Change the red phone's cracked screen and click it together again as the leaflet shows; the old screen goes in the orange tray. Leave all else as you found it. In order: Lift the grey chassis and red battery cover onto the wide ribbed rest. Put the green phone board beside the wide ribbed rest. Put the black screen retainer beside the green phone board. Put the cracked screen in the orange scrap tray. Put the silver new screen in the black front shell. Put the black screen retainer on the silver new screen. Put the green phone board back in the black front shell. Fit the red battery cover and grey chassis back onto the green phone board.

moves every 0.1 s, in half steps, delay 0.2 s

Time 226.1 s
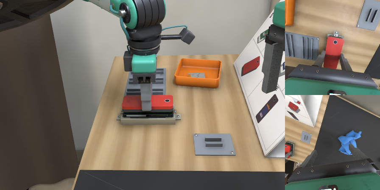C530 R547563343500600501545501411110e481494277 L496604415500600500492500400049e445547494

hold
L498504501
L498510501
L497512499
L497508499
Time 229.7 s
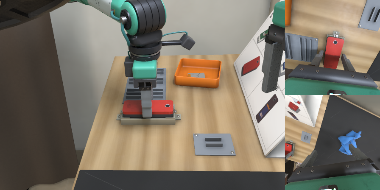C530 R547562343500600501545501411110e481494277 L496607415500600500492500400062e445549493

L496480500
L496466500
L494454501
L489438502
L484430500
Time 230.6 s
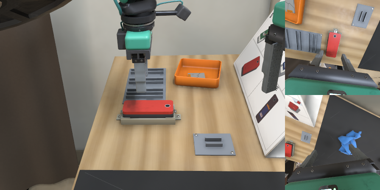C530 R547562343500600501545501411110e481494277 L493590416501600500491500400062e444539495

L484470500
L487480501
L492490502
L497496502
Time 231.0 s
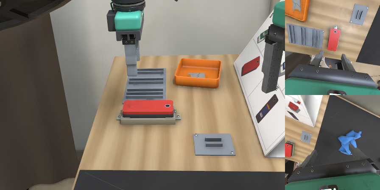C530 R547562343500600501545501411110e481494277 L489581416501600500491500400062e443535496

hold
hold
hold
hold
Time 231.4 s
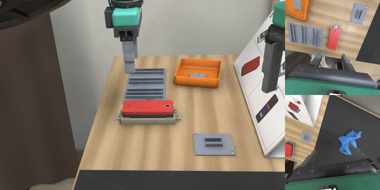C530 R547562343500600501545501411110e481494277 L488580416500600500491500400062e443534496

hold
hold
hold
hold
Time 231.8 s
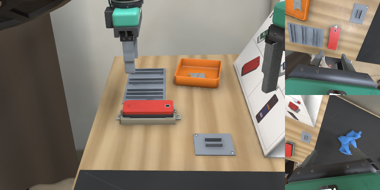C530 R547562343500600501545501411110e481494277 L488580416500600500491500400062e443534496

hold
hold
hold
hold
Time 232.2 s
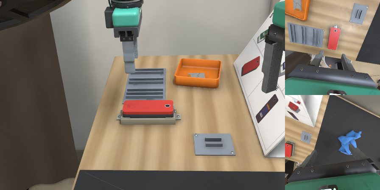C530 R547562343500600501545501411110e481494277 L488580416500600500491500400062e443534496

done
